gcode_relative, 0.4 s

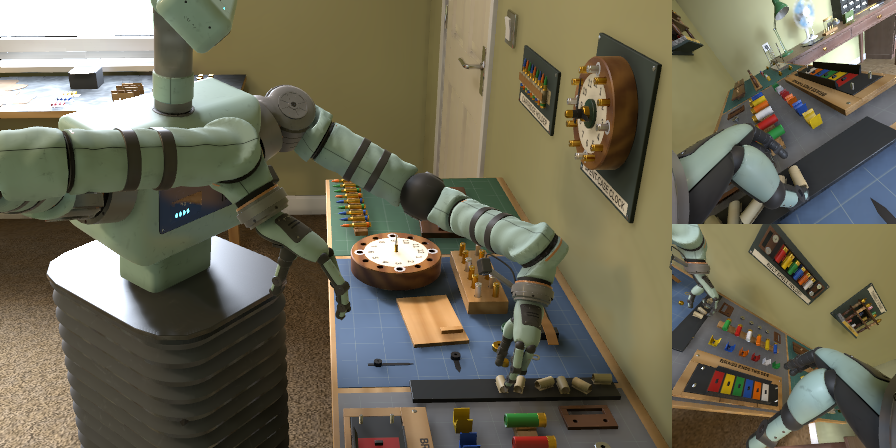R 468 -149 276, 1 0 -100, 99 17 1, 81, tips 13 -10 103, 18 89 104, 3 90 105. L 599 169 41, -23 -20 -95, -67 75 0, 27, tips 13 -12 104, 13 -67 105, 6 -36 62. Base. Camera 1002 -752 753, -57 70 -42, 78 63 -1

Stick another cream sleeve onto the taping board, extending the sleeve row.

T2 G91 G1 X0.3 Y1.4 Z-0.3 A0.0 B0.0 C0.0 S27.7
